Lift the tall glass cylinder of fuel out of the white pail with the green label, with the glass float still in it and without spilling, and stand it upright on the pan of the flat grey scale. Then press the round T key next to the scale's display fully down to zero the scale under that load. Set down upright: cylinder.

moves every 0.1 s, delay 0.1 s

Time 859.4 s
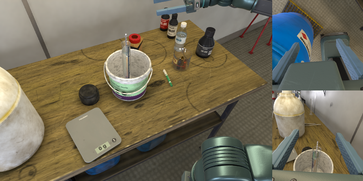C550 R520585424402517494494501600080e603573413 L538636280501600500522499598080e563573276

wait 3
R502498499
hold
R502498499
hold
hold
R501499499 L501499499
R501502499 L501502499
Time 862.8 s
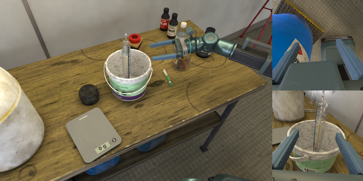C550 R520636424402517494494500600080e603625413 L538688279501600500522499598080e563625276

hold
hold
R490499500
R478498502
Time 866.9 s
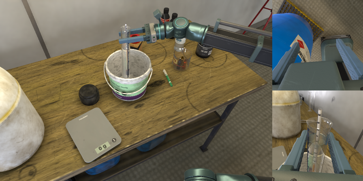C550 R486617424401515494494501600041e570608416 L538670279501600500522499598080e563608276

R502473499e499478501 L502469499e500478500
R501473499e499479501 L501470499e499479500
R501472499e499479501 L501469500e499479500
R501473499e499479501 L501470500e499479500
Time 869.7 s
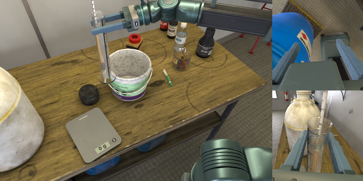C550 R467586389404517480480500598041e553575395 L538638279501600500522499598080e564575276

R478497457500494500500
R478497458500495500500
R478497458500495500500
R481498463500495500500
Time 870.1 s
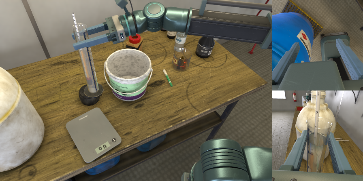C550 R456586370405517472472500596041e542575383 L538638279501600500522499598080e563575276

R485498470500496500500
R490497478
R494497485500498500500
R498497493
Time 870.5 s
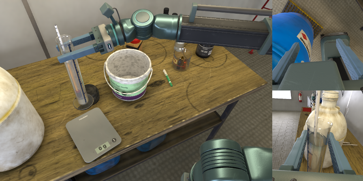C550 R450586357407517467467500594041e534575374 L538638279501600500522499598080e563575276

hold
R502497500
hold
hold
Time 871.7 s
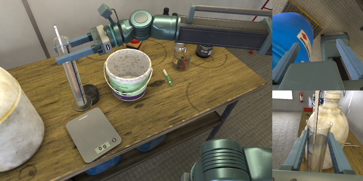C550 R449586356407517466466500594041e532575373 L538638279501600500522499598080e563575276

R502502500e499505500 L502503500e499505500
R502508500e499511500 L501509500e499511500
R502514500e499517500 L501515500e499517500
R501519500e499520500 L501520500e499520500
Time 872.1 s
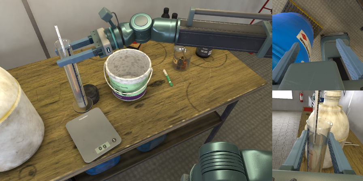C550 R449589356407517467466500594041e532577373 L538641279501600500522499598080e563577276

R501523500e498521500 L501524500e499521500
R502525500e499522500 L502527500e499522500
R502522500e499521500 L502526500e499521500
R502521500e499521500 L501526500e499521500
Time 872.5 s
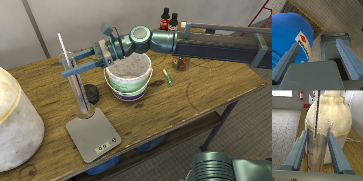C550 R449600356408519467466500594041e532587373 L538651279501600500522499598080e563587276

R502521500e499522500 L501526500e499522500
R502522500e499521500 L501527500e499521500
R502521500e499522500 L502526500e499522500
R502520500e499521500 L502525500e499521500
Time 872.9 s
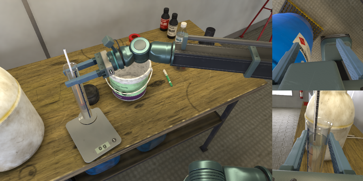C550 R449610356408519467466500594041e532597373 L538661279501600500522499598080e563597276

R502521500e499522500 L501526500e499522500
R501521500e499521500 L501526500e499521500
R501521500e499521500 L501526500e499521500
R502521500e499522500 L501526500e499522500
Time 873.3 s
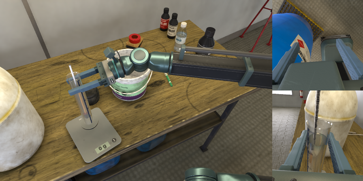C550 R449620356408519467466500594041e532607373 L538671279501600500522499598080e563607276

R502520500e499521500 L501526500e499521500
R502520500e499521500 L502525499e499521500
R501517500e499521500 L502522499e500521500
R501512500e500518500 L501516500e499518500
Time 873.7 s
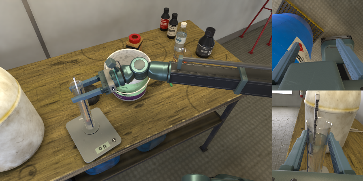C550 R449630356407518467466500594041e532617373 L538681279501600500522499598080e563617276

R502506500e499510500 L501508500e499510500
R502499500
hold
hold
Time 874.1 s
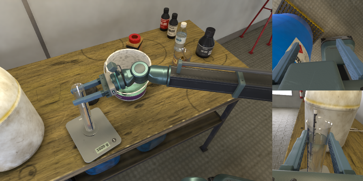C550 R449633357407517467466500594041e532622373 L538685279500600500522499598080e563622276

hold
R501499499500500500539
hold
hold
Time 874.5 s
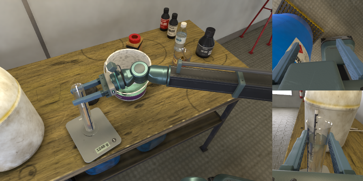C550 R449633357407517467466500594041e532622373 L538685279501600500522499598080e563622276

hold
R502498500
hold
hold
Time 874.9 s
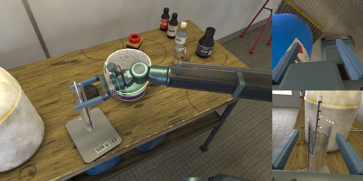C550 R449633356407517467466500594080e532622373 L538685279501600500522499598080e563622276

hold
R504501501501500499500
R513509504502500495500
R523518507503500491500
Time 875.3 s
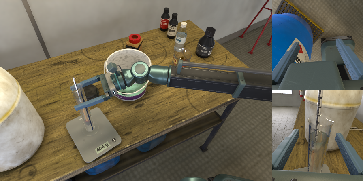C550 R450634357408519467466500594080e533622373 L538685279501600500522499598080e563622276

R529526508504500488500
R531531507505500485500
R528533504505500484500
R525532501505500484500
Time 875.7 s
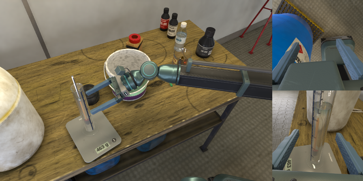C550 R463646360413538469466500594080e541622375 L538685279501600500522499598080e563622276

R523531497506500484500
R521530494506501484500
R518529491505501484500
R517528489505500483500
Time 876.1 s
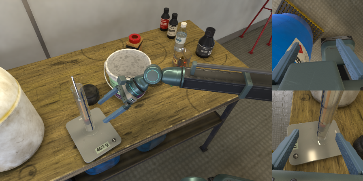C550 R472660359425561474467500594080e544622372 L538685279501600500522499598080e563622276

R515526486505500484500
R514524483506501484500
R512522480506501484500
R510518479505500485500
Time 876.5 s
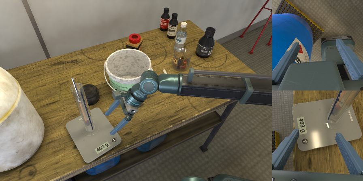C550 R478672352442579481468500595080e540622363 L538685279501600500522499598080e563622276

R508513482503500488500
R506507488502500492500
R503502494
hold
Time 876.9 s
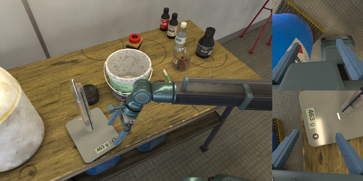C550 R481677346455588485468500595080e535622354 L538685279501600500522499598080e563622276

R501498500500500500500
hold
hold
R500498499500500500460
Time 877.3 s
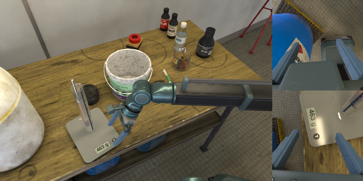C550 R481677345455588485468500595080e534622353 L538685279501600500522499598080e563622276

R500498499500500500460
R500498499500500500460
R500498499
R500498499500500500460
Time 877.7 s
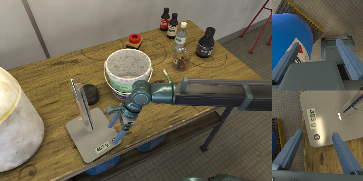C550 R480677345455588485468500595057e534622353 L538685279501600500522499598080e563622276

R501498500500500500460
R501498500500500500464
hold
hold
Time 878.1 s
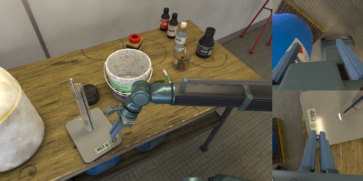C550 R480677345456588485468500595000e533622353 L538685279501600500522499598080e563622276

hold
hold
R501501501e501503501 L501501500e499503500
R501508501e501510501 L501508500e499510500
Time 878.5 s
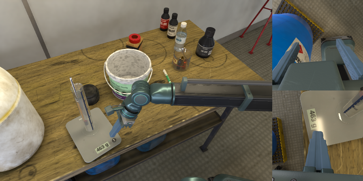C550 R480678345456588485468500595000e533622353 L538685279501600500522499598080e563622276

R501515500e500517500 L501516500e499517500
R501519500e500521500 L501520501e499521500
R501518500e501520500 L501518501e499520500
R501511500e500513500 L501512500e499513500
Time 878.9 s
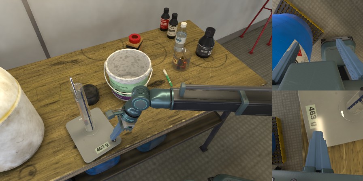C550 R480685345455588485468500595000e533628353 L538692279501600501522499598080e563628276

hold
L501498500
hold
hold
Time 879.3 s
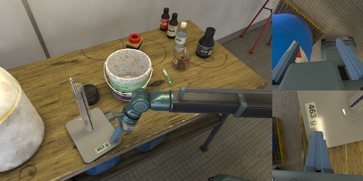C550 R480687345455588485468500595000e533632353 L538695279501600500522499598080e563632276

R501501500501500497500
R501504500502500494500
R501504500502500494500
R501502500501500496500
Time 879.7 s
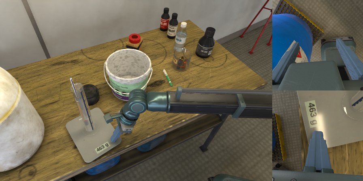C550 R480689345460591487468500595000e531632352 L538695279501600500522499598080e563632276

hold
hold
hold
hold
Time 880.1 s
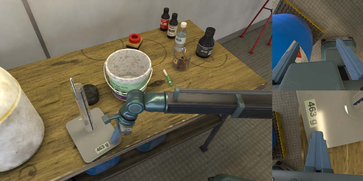C550 R480690345462592487468500595000e529632351 L538695279501600500522499598080e563632276

R501497500 L501497500
R501492500e499493499 L501491500e500493500
R501483500e499485500 L501483500e500485500
R501475500500500500500e501480500 L501475500e500480500
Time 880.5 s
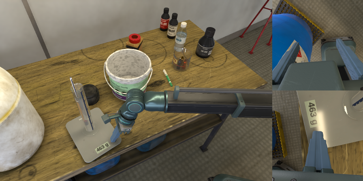C550 R480688345463592487468500595000e529631351 L538693279501600500522499598080e563631276

R502472501e502478501 L501472500e500478500
R501472501e501478501 L501472500e500478500
R501475500e498478500 L501475500e500478500
R501483500e497484499 L501482500e500484500
